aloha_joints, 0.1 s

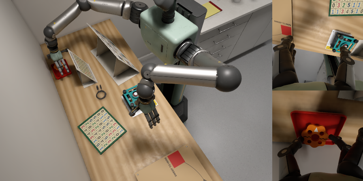R joints 104 52 -124 66 -64 15 17, 631 -496 58, 15 1 -99, 0 100 1, 70, tips 0 -49 145, 23 103 128, 0 39 146, -23 104 128. L joints 151 47 -132 120 -78 36 -118, 440 281 277, 0 0 -100, 0 -100 0, 126, tips 0 76 145, 23 -74 147, 0 -74 147, -23 -74 147. Torso joints 697. Base. Camera 713 615 1222, -29 -43 -86, -79 61 -4
[2.632, 0.823, -2.305, 2.094, -1.356, 0.627, -2.061, 1.00, 0.000, 0.076, 0.145, 0.023, -0.074, 0.147, 0.000, -0.074, 0.147, -0.023, -0.074, 0.147, 1.823, 0.900, -2.162, 1.153, -1.118, 0.264, 0.293, 0.56, 0.000, -0.049, 0.145, 0.023, 0.103, 0.128, 0.000, 0.039, 0.146, -0.023, 0.104, 0.128, 0.697, 0.000, 0.000, 0.000]

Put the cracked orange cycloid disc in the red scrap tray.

[2.632, 0.823, -2.305, 2.094, -1.356, 0.627, -2.061, 1.00, 0.000, 0.076, 0.145, 0.023, -0.074, 0.147, 0.000, -0.074, 0.147, -0.023, -0.074, 0.147, 1.795, 0.907, -2.155, 1.168, -1.095, 0.246, 0.305, 0.44, 0.000, -0.041, 0.145, 0.023, 0.103, 0.128, 0.000, 0.026, 0.145, -0.023, 0.104, 0.128, 0.697, 0.000, 0.000, 0.000]
